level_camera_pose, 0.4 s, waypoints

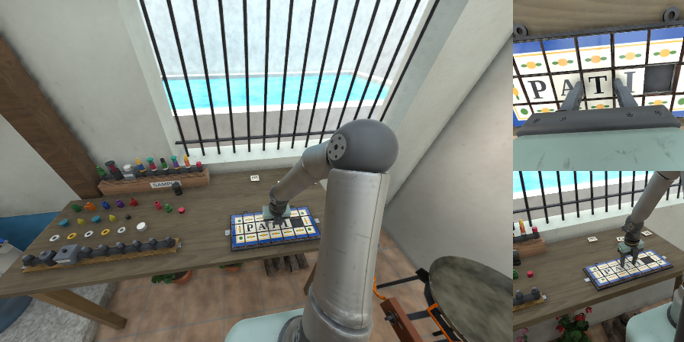R 79 672 459, -2 99 16, 99 0 15, 54. Camera 703, 0 63 78, 100 0 0
R520668365498599516599500515054

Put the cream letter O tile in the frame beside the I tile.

R522665372496599514596500528062
